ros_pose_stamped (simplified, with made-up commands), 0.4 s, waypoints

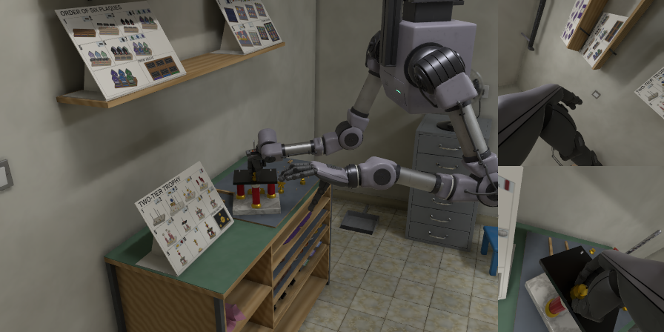R 513 -392 179, 0 2 -100, 35 -94 -1, 18, tips 13 30 123, 22 64 125, 5 62 124, -11 40 63, -27 38 56. L 420 286 427, 76 4 -65, -65 20 -73, 96, tips 15 12 123, 26 -105 124, 5 -106 125, -16 -106 122, -40 -102 103. Base. Camera 565 1410 975, -1 -92 -38, -100 3 -4
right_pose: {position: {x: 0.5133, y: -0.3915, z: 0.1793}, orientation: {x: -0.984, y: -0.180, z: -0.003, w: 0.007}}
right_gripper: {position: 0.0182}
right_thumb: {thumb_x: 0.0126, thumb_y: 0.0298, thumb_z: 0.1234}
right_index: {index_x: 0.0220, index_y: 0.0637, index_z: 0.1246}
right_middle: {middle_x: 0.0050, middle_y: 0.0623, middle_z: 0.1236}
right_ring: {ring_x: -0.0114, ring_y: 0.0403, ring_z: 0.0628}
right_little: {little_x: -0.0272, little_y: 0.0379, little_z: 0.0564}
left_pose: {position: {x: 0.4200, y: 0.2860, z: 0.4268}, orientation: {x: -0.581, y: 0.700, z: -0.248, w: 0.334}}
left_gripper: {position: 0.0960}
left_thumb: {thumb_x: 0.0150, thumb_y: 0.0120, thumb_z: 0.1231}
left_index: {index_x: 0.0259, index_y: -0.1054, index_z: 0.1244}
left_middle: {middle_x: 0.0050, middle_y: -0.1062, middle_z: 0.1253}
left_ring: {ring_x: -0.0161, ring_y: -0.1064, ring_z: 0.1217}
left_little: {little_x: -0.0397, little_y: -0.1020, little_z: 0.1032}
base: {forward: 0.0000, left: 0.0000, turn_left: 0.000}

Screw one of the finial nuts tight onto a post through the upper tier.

right_pose: {position: {x: 0.5150, y: -0.3937, z: 0.1801}, orientation: {x: -0.964, y: 0.265, z: -0.002, w: 0.003}}
right_gripper: {position: 0.0045}
right_thumb: {thumb_x: 0.0132, thumb_y: 0.0343, thumb_z: 0.1224}
right_index: {index_x: 0.0219, index_y: 0.0619, index_z: 0.1240}
right_middle: {middle_x: 0.0050, middle_y: 0.0608, middle_z: 0.1230}
right_ring: {ring_x: -0.0114, ring_y: 0.0403, ring_z: 0.0626}
right_little: {little_x: -0.0272, little_y: 0.0384, little_z: 0.0560}
left_pose: {position: {x: 0.4204, y: 0.2857, z: 0.4269}, orientation: {x: -0.580, y: 0.700, z: -0.248, w: 0.334}}
